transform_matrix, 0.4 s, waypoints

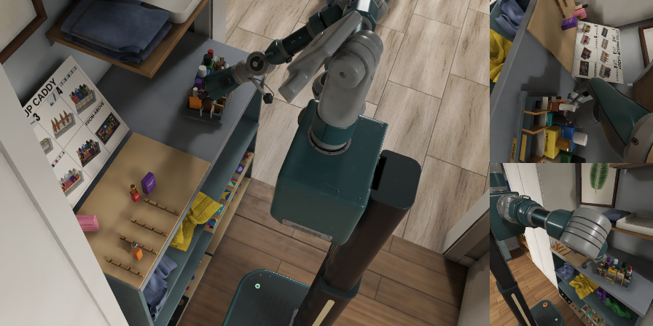R 450 -375 102, 53 -28 -80, 49 87 2, 8, tips 15 36 124, 23 60 125, 6 57 125, -10 43 56, -22 42 51. Base. Camera 42 571 1321, 15 -52 -84, -93 -36 6
matrix: -0.694 0.490 0.528 0.450 0.403 0.872 -0.279 -0.375 -0.597 0.020 -0.802 0.102; gripper: 0.008; thumb: 0.015 0.036 0.124; index: 0.023 0.060 0.125; middle: 0.006 0.057 0.125; ring: -0.010 0.043 0.056; little: -0.022 0.042 0.051
base: 0.000 0.000 0.000

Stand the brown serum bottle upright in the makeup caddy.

matrix: -0.690 0.489 0.534 0.450 0.407 0.872 -0.272 -0.375 -0.599 0.029 -0.801 0.092; gripper: 0.000; thumb: 0.016 0.051 0.119; index: 0.022 0.051 0.122; middle: 0.006 0.051 0.122; ring: -0.011 0.042 0.056; little: -0.022 0.042 0.050
base: 0.000 0.000 0.001
